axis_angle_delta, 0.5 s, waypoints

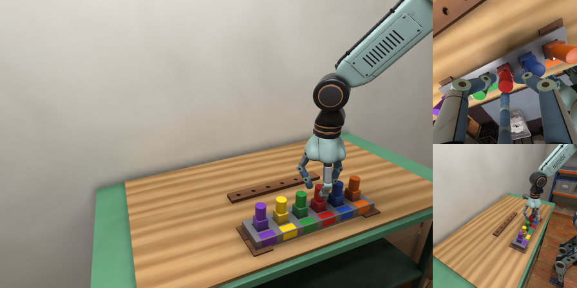R 373 331 961, 1 1 -100, -82 -57 -1, 35, tips 0 -26 147, 22 13 147, -22 13 146. Base. Camera -117 758 1376, 87 -27 -42, -32 -94 -6

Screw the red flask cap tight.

position: 0.0 -0.1 0.1; rotation: -0.18 0.03 -0.98 2.7; gripper: 2.4; thumb: 0.0 0.6 0.0; index: -0.5 -0.3 0.0; middle: 0.4 -0.3 0.0
base: 0.0 0.0 0.0
